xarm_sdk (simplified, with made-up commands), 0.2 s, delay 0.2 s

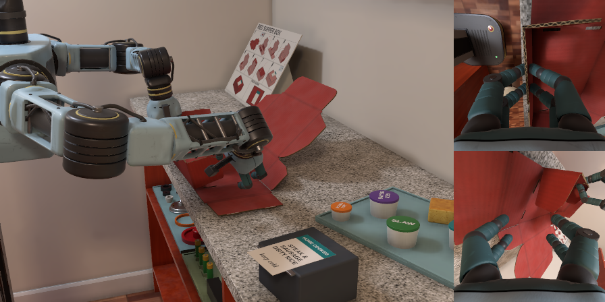R 492 -190 958, 11 78 -62, -44 59 67, 63, tips 19 -38 131, 19 41 131, -19 38 131, -19 -38 131. L 385 46 939, 12 1 -99, 99 2 12, 0, tips 19 5 130, 19 -8 130, -19 -6 130, -19 6 130. Base. Camera 178 -1279 1389, 24 91 -33, 96 -27 -3
right.set_servo_cartesian([491.7, -190.4, 957.8, 132.4, 24.2, -167.7])
right.set_gripper_position(483)
right.move_thumb(19.0, -38.5, 130.7)
right.move_index(18.6, 41.2, 130.7)
right.move_middle(-18.6, 37.8, 131.2)
right.move_ring(-18.6, -37.7, 130.8)
left.set_servo_cartesian([384.5, 46.5, 938.6, 173.0, -0.2, 91.3])
left.set_gripper_position(0)
left.move_thumb(18.8, 4.8, 129.8)
left.move_index(18.6, -7.5, 130.3)
left.move_middle(-18.6, -6.0, 130.2)
left.move_ring(-18.6, 6.4, 130.0)
base.move(0.0, 0.0, 0.0)

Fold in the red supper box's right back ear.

right.set_servo_cartesian([574.6, -196.0, 957.0, 124.0, 33.0, -171.4])
right.set_gripper_position(466)
right.move_thumb(19.0, -38.6, 130.8)
right.move_index(18.6, 38.6, 130.8)
right.move_middle(-18.6, 38.0, 131.2)
right.move_ring(-18.6, -38.0, 130.9)
left.set_servo_cartesian([384.7, 46.4, 938.5, 173.1, -0.3, 91.4])
left.move_thumb(18.8, -18.4, 115.6)
left.move_index(18.6, 28.8, 101.9)
left.move_middle(-18.6, 28.0, 103.3)
left.move_ring(-18.6, -29.2, 102.2)
base.move(-0.1, 0.1, 0.0)
